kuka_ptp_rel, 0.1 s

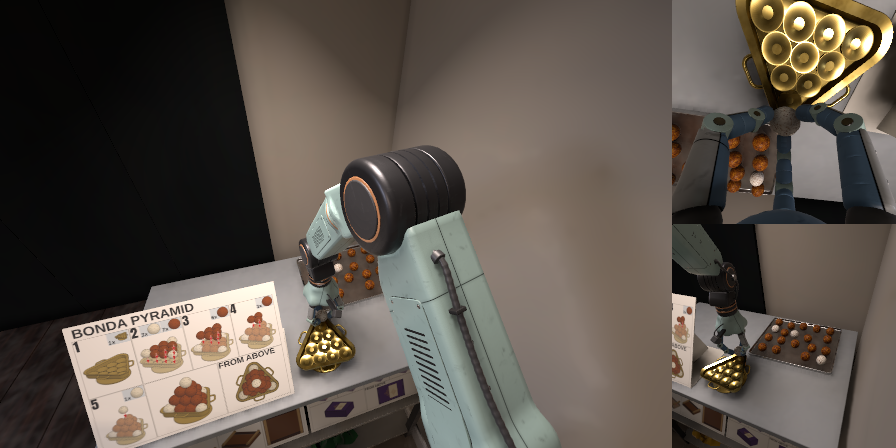R joints 0 29 108 -1 36 -60, 464 2 89, 0 -1 -100, 48 88 -1, 29, tips 0 -21 146, 20 12 146, -20 12 146. Torso joints 291. Base. Camera 49 170 739, 72 -37 -59, -46 -89 0

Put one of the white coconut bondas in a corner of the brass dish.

PTP_REL {A1 -0.23, A2 0.11, A3 0.29, A4 -0.06, A5 -0.41, A6 0.28}
GRIP(14.3)
